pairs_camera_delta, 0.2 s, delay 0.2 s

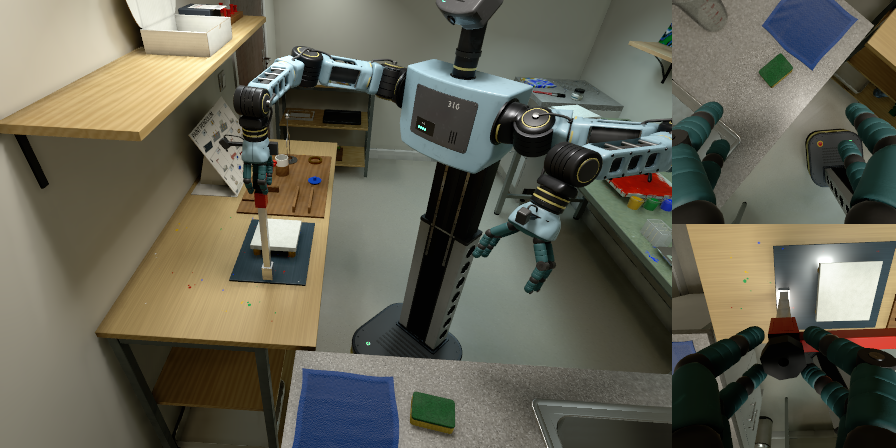R -200 -104 1017, -4 80 60, 7 -60 80, 31, tips 19 -23 131, 19 24 131, -19 23 131, -19 -23 131. L 334 86 755, -37 87 34, -60 -50 63, 99, tips 19 58 131, 19 -57 131, -19 -58 131, -19 58 131. Base. Camera 886, 4 -80 -60

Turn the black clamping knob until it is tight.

R: position x=+0 y=+0 z=+0 rotation rx=+1.9 ry=-45.7 rz=-34.6 grip=-1 thumb thumb_x=+0 thumb_y=+0 thumb_z=-1 index index_x=+0 index_y=+1 index_z=+0 middle middle_x=+0 middle_y=+0 middle_z=+0 ring ring_x=+0 ring_y=+0 ring_z=+0 | L: position x=+0 y=+0 z=+0 grip=+1 thumb thumb_x=+0 thumb_y=+0 thumb_z=+0 index index_x=+0 index_y=+0 index_z=+0 middle middle_x=+0 middle_y=+0 middle_z=+0 ring ring_x=+0 ring_y=+1 ring_z=+0 | base forward=+0 left=+0 turn_left=+0.0
